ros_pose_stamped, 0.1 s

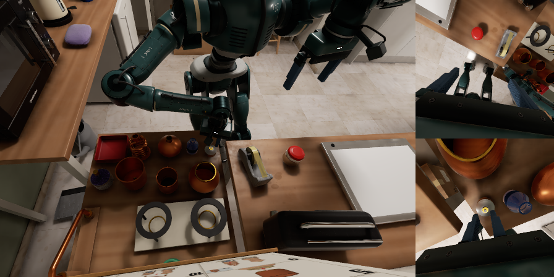R 334 -203 78, 0 0 -100, -50 -86 0, 26. L 416 -11 420, 0 0 -100, 0 -100 0, 110. Base. Camera 688 -442 732, -48 29 -83, 37 92 10
right_pose: {position: {x: 0.3344, y: -0.2035, z: 0.0780}, orientation: {x: -0.965, y: 0.261, z: 0.001, w: 0.001}}
right_gripper: {position: 0.0256}
left_pose: {position: {x: 0.4162, y: -0.0114, z: 0.4203}, orientation: {x: 1.000, y: 0.000, z: 0.000, w: 0.000}}
left_gripper: {position: 0.1100}
base: {forward: 0.0000, left: 0.0000, turn_left: 0.000}

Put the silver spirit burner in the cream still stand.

right_pose: {position: {x: 0.3339, y: -0.2049, z: 0.0700}, orientation: {x: -0.965, y: 0.261, z: 0.001, w: 0.001}}
base: {forward: -0.0001, left: -0.0001, turn_left: 0.000}
